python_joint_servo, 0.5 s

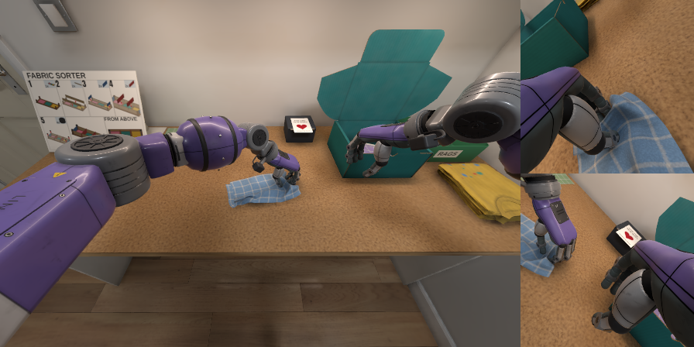R joints 99 73 -62 121 71 -64 28, 504 -250 163, 1 1 -100, 94 34 2, 36, tips 15 22 124, 21 73 125, 4 72 125, -13 73 122. L joints 108 13 -94 66 102 -45 -35, 572 -84 15, 0 -1 -100, -19 98 -1, 16, tips 15 -33 123, 21 -64 125, 4 -65 125, -13 -62 122. Torso joints 362. Base. Head 0 46. Camera 186 0 462, 70 0 -72, 0 -100 0
right.servo_j([1.729, 1.282, -1.088, 2.106, 1.240, -1.125, 0.491])
right.gripper.move(0.036)
right.move_thumb(0.015, 0.022, 0.124)
right.move_index(0.021, 0.073, 0.125)
right.move_middle(0.004, 0.072, 0.125)
right.move_ring(-0.013, 0.073, 0.122)
left.servo_j([1.886, 0.227, -1.648, 1.153, 1.780, -0.788, -0.611])
left.gripper.move(0.016)
left.move_thumb(0.015, -0.033, 0.123)
left.move_index(0.021, -0.064, 0.125)
left.move_middle(0.004, -0.065, 0.125)
left.move_ring(-0.013, -0.062, 0.122)
torso.move(0.362)
base.move(0.000, 0.000, 0.000)
head.move(0.000, 0.801)

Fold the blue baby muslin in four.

right.gripper.move(0.035)
right.move_thumb(0.015, 0.021, 0.124)
left.servo_j([1.883, 0.237, -1.648, 1.160, 1.778, -0.790, -0.613])
left.gripper.move(0.000)
left.move_thumb(0.016, -0.046, 0.120)
left.move_index(0.021, -0.056, 0.123)
left.move_middle(0.004, -0.060, 0.124)
left.move_ring(-0.013, -0.059, 0.122)
head.move(0.000, 0.804)
